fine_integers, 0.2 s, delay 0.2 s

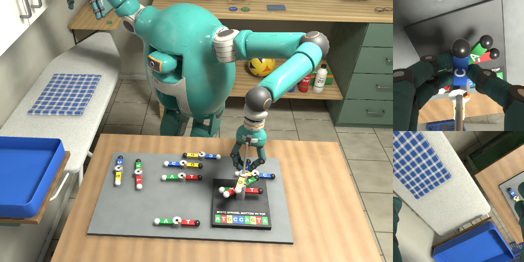R 313 -201 459, 0 0 -100, 0 100 0, 126, tips 0 -75 146, 12 74 147, -12 74 147. L 384 505 142, 14 1 -99, -20 98 -2, 12, tips 0 17 145, 12 -13 147, -12 -12 147. Base. Camera 1139 822 949, -64 -43 -64, -56 83 0
31279,-20093,45906,-4,31394,9,12610,0,-7488,14559,1151,7363,14674,-1152,7363,14674,38440,50516,14157,-3105,29829,-105,1176,0,1670,14507,1152,-1253,14689,-1152,-1179,14651,0,0,0

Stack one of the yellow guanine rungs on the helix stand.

31286,-20095,45900,-4,31397,9,12610,0,-7487,14559,1152,7361,14675,-1152,7361,14675,38484,50519,11745,-3099,29815,-113,45,0,622,14108,1152,-395,14384,-1152,-328,14302,0,-1,0
